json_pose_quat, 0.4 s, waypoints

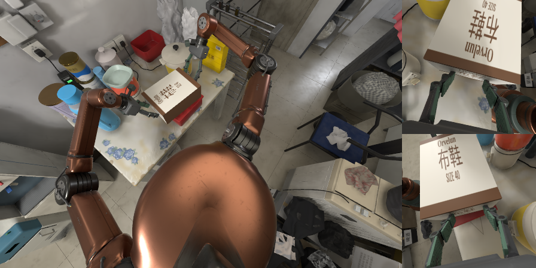R 525 -513 227, 7 49 -87, 99 -14 0, 80. L 554 -188 200, -8 -48 -88, -99 14 1, 80. Camera 75 -46 874, 22 -28 -93, -79 -62 0
{"right": {"position": [0.525, -0.513, 0.227], "rotation": [0.166, -0.728, -0.636, -0.193], "gripper": 0.080}, "left": {"position": [0.554, -0.188, 0.200], "rotation": [0.192, 0.637, -0.729, 0.159], "gripper": 0.080}}

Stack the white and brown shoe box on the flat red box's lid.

{"right": {"position": [0.516, -0.547, 0.199], "rotation": [0.166, -0.743, -0.617, -0.201]}, "left": {"position": [0.559, -0.236, 0.174], "rotation": [0.200, 0.616, -0.744, 0.165]}}
